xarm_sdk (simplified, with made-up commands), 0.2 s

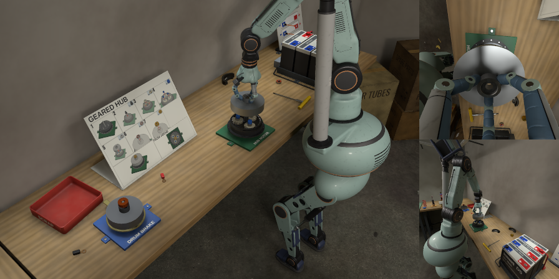R 256 213 182, 0 -1 -100, 94 -33 0, 34, tips 0 -25 144, 22 12 145, -22 12 145. Base. Camera -687 1299 1133, 57 -53 -63, -69 -73 -1
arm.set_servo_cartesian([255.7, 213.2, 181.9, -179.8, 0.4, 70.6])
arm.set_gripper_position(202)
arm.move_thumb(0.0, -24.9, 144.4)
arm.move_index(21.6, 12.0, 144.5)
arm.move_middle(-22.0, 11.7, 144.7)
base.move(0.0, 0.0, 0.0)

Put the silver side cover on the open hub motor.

arm.set_servo_cartesian([255.6, 213.1, 159.3, -180.4, 0.1, 70.7])
arm.set_gripper_position(114)
arm.move_thumb(0.0, 0.1, 130.9)
arm.move_index(-9.7, -6.7, 123.5)
arm.move_middle(9.5, -7.6, 122.7)
